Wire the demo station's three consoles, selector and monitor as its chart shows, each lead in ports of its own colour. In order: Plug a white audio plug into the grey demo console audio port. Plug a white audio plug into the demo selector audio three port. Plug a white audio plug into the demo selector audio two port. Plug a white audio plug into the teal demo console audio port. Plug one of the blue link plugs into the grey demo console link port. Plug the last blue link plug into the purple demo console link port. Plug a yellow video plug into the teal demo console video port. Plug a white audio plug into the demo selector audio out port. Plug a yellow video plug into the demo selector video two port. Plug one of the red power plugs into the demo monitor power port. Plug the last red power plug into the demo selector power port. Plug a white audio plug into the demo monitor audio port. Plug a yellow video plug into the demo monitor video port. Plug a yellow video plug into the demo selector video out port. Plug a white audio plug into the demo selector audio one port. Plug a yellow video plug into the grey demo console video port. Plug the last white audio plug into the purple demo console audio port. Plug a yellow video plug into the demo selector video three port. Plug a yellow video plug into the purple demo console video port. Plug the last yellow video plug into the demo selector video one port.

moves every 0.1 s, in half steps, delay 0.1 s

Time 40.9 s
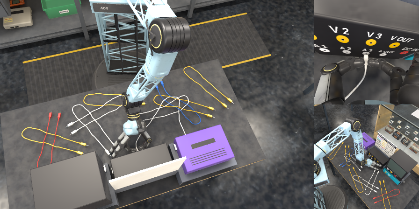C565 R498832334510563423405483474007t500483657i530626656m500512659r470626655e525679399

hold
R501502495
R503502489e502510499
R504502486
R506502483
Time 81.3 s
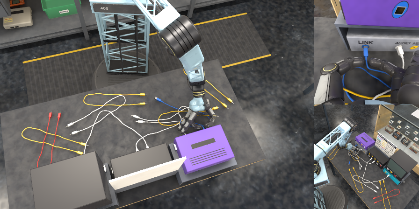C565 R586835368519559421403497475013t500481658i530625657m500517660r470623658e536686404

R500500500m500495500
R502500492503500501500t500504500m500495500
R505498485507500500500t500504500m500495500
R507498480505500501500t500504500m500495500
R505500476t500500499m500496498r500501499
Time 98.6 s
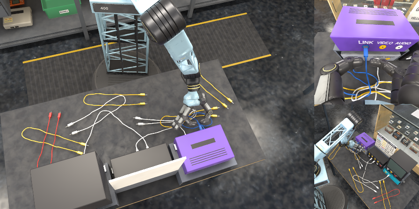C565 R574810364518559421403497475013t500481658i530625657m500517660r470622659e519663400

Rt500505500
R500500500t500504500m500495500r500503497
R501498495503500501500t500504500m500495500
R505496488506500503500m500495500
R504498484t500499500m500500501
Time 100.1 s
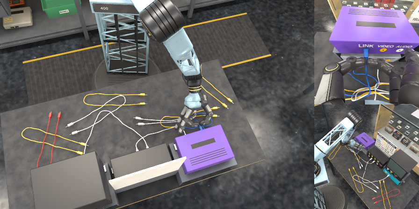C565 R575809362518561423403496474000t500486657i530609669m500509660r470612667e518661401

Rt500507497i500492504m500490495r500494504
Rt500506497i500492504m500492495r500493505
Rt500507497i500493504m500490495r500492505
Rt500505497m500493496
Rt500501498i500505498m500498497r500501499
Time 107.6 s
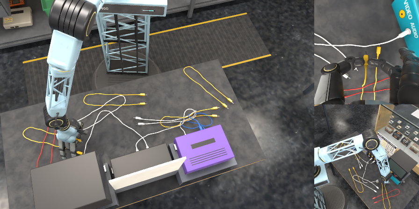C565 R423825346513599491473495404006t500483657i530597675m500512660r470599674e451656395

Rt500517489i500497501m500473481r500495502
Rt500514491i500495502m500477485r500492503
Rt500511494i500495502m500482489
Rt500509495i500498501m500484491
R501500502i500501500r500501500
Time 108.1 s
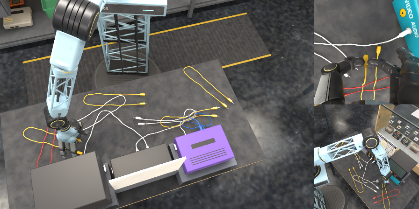C565 R422826346512599492473495404006t500483658i530591678m500512660r470591677e453656395

R510496497
R519492489498506497500i500503499r500502499
R530498480492522486500
R537508476483538475500
R532510479481540472500t500511493i500501499m500482489r500502500
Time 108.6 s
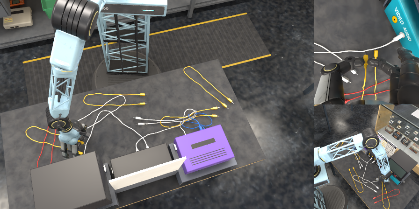C565 R428825342517598486463494408006t500482658i530593677m500512660r470593677e453655395

R526506485480538474500t500513492m500479487e388510526
R525506488480534477500t500515491m500476484r500501500
R518504492481530483500t500517489m500473481
R513506495483524487500t500519487m500471478e404528530
R515506498486520487500t500521486m500468475e425534523
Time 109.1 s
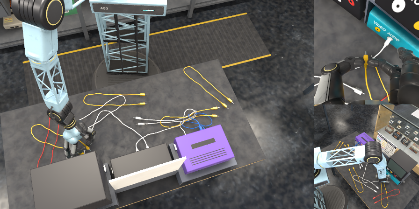C565 R434827337527589463434489425006t500483658i530594676m500512660r470594677e425656403

R515508498487520489500e471530503
R514508496487520489500t500520487m500469477r500499500e518522483
R518512494485520490500t500517489i500498501m500473481r500498501e538526471
R517514493481524491500t500515491i500497501m500476484r500497501
R514516492478528490500t500512492m500480487
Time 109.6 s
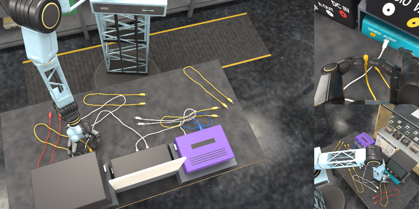C565 R438829335527581447421488440006t500483658i530594677m500512660r470593677e420660403

R516516488478530490500t500515491i500499500m500476484r500499500
R522518478474534492500t500517489i500502499m500473481r500502499
R522518466470538492500t500519487m500471478
R518516464476528495500t500521486m500468475
R512510470486514499500
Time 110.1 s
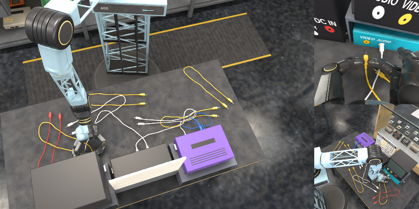C565 R442833328514564425406485469006t500483658i530593677m500512660r470593677e429671396

R509502483t500519487m500470477
R505502497498502501500t500517488m500472480
Rt500514491i500496502m500477485r500496502
Rt500511494i500495502m500481489r500495502
Rt500509495i500497501m500484491r500497501
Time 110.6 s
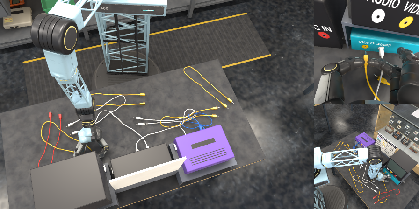C565 R444833324511561422405483474006t500483658i530592677m500512660r470592677e432676394

Ri500501500r500501499
Ri500504499r500504499
R501500502
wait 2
Rt500510494i500516491r500516491
Ri500521488r500521488
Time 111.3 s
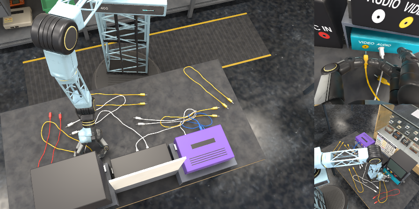C565 R444833324511561422405483474006t500482658i530594677m500512660r470594677e432676394

Ri500520488r500520488
Ri500519486r500519486
Ri500515488r500514488
hold
hold
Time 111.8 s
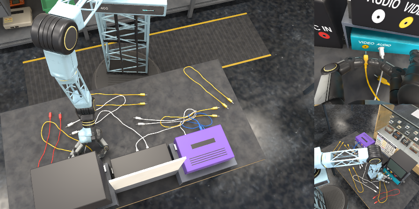C565 R444833324511561422405483474006t500482658i530621659m500512660r470621660e432676394

Ri500501499
hold
hold
R505500493
R509500483499502498500
R509500483
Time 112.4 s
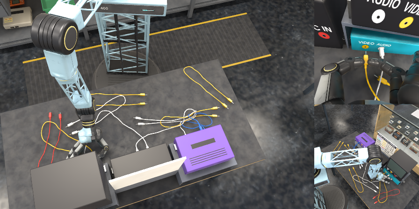C565 R444833324511561422405483474006t500482658i530626656m500512660r470626655e433676394

R506500490
R503502494
R504504495
R503504494
R502500492
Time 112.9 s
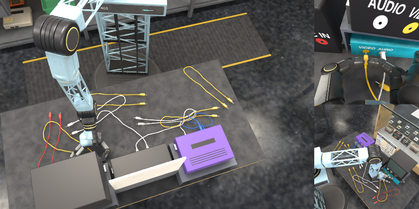C565 R446834320511561422405484474006t500482658i530626656m500512660r470626655e434677393

R503500489
R505500488
hold
R501500495
hold
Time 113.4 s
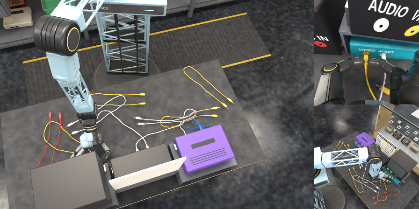C565 R446834318511561422405484474006t500482657i530626656m500512660r470626655e434677393

hold
R503502494
R504502491
R505504485
R506504483e517514493
R506502483e517512493
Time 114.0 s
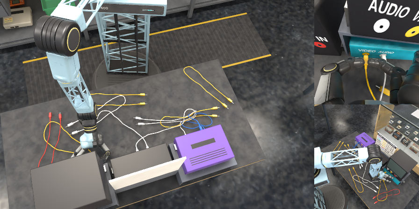C565 R446834318511561422405484474006t500482657i530626656m500512659r470626655e434677393

R507500480e513508495
R506502483e507512496
hold
R501502495
R500500500
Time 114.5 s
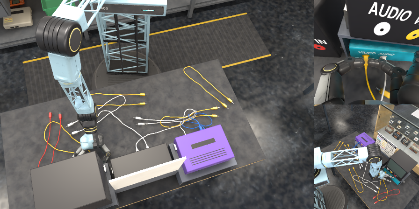C565 R447834316511561422405484474007t500483656i530626656m500512659r470626655e436677393

R499500503
R499500505
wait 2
Rt500508496m500488494
Rt500503499m500495498
Rt500499500m500499500
Rm500501500
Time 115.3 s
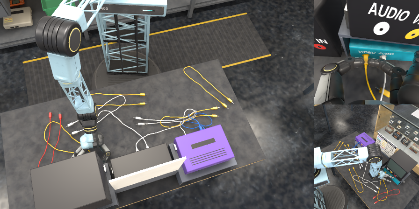C565 R446833317511561422405484474007t500482658i530626656m500513660r470626655e435677393

R499500503t500499499
R499498505t500499499m500501499
R498488517500502500500t500497499m500502499
R495476531500506500500t500493500m500508499r500500501
R486468552500520500500t500492500i500499501m500511500r500499501
R481472571500536500500t500495501m500508501
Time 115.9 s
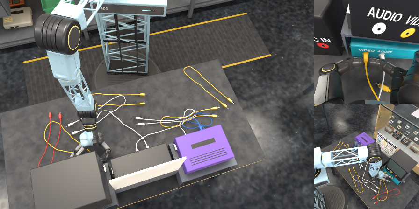C565 R446831320509561421404484476015t500478657i530626656m500516659r470626655e435674394

R475482577500550500500
R468496576502558499500e549498488
R464504574501562502500
R466504573501564502500r500500501
R464504574501566502500
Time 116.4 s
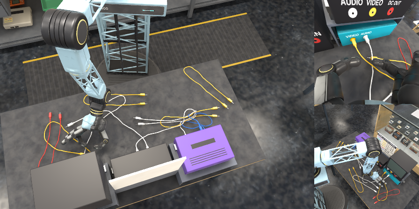C565 R437827339475562425403485520028t500473658i530625657m500524660r470625656e444668393

R462502578500570500500
R461504580500568500500r500499501
R457508581503562501500
R458518564503548501500
R465534532501532502500
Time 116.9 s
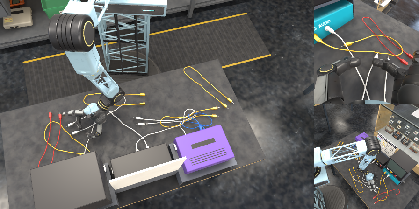C565 R426827360438562452430486570028t500473658i530625657m500524660r470625657e447670391

R477534509501516502500
R491518501
hold
hold
R501502502
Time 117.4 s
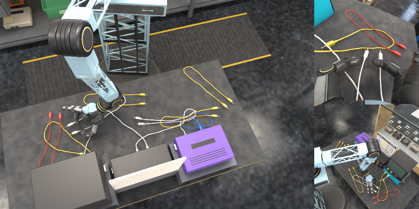C565 R421832365432562462441485580028t500473658i530625657m500524660r470625657e446675390

hold
R498502501500504500500
R488506491500524500500
R479512484500542500500
R482520485500536500500
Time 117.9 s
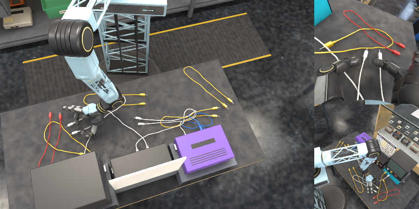C565 R420833364429562466447485584028t500473658i530625657m500524660r470625657e446676390

R489522493500518500500
R493516500
hold
hold
hold
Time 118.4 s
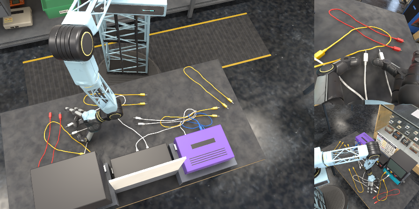C565 R417837362424562479462485591028t500473658i530625657m500524660r470625657e445681390

R490500499500502500500t500504500m500497500
R481502495t500505500m500495500
R484508496t500505500m500495500
R494514501t500504500m500495500
R501516502t500503500m500495500
R501514502t500503500m500495500
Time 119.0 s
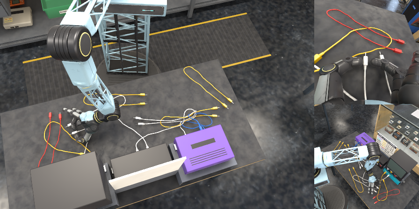C565 R414838361424562480463485592018t500478658i530625657m500519660r470625657e443682390

R499510503t500503500m500495500
Rt500503500m500495500
Rt500503501m500499500
Rt500506497i500497503m500488493r500498502
Rt500513492i500493506m500476484r500495504
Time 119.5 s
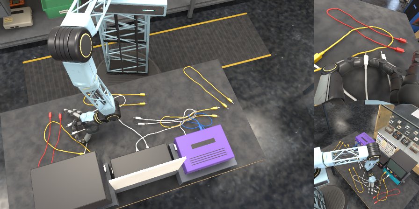C565 R414839360424562479463486592010t500481657i530625657m500514661r470625657e443683389

Rt500519487m500468475r500491508
Ri500492506m500470477
R500506504t500521487i500492506m500469477
R500500504500500500500i500492506r500492506
R500490504i500492505r500491507
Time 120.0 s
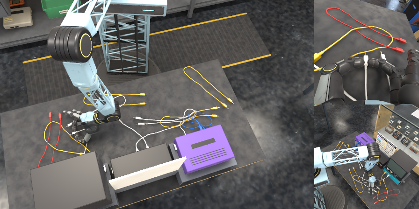C565 R414839361424562480463485592006t500482657i530614665m500512659r470621661e443683389

R499478503i500492505
R499468503i500492505m500468476r500492506
R498462501t500517489i500492505m500472480r500492505
R501462502t500514492i500492505m500476485r500492505
R501478502t500511494i500491504m500481489r500492505
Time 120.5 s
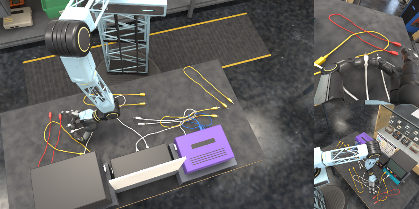C565 R414832361424562480463485592006t500483657i530602673m500512659r470608670e443677391

Rt500509495i500494503m500484491r500492505
Ri500497501r500494503
R499500503i500497501m500484491r500499500
R501498502i500498500r500501499
R513492499r500499500
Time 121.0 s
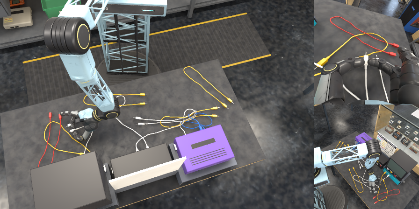C565 R414830361424562480463485592006t500483657i530594677m500512660r470600675e443674391

R527486496500496500500
R552486493500484500500
R572492488497470499500i500501500r500497501
R592498483497454499500
R601500483497440499500t500511494m500483490r500497501
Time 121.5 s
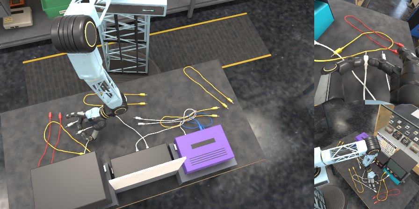C565 R427827358429562467449486585006t500483657i530594676m500512660r470597676e449671391

R598500485497434499500
R591502486499434498500t500513493m500479488
R589502485498432497500t500515491m500476485
R586504485498432497500t500517489m500473482
R587506486498432497500t500519488m500471479
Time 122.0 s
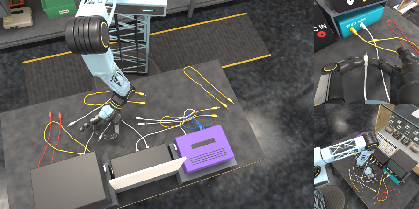C565 R453827352460563433410487541006t500483657i530594677m500512660r470595676e460670389

R589508483498432497500t500521486m500468476
R590512475498436497500
R584518469500442496500
R566518462501454497500t500520486
R543514459501468497500
